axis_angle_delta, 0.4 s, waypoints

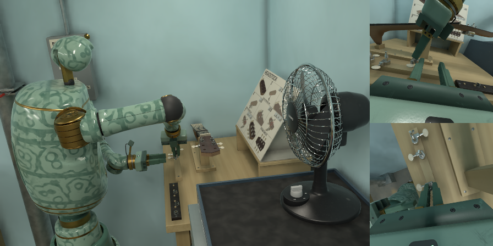R 478 68 78, 12 32 -94, 94 -35 0, 8. L 409 40 79, 97 -25 2, -25 -97 0, 36. Base. Camera 123 -1350 735, 26 91 -33, 95 -30 -9

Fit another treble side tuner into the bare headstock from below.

right position: -1.1 -3.8 4.5; rotation: -0.01 -0.04 1.00 5.6; gripper: 0.0
left position: 0.0 0.0 0.0
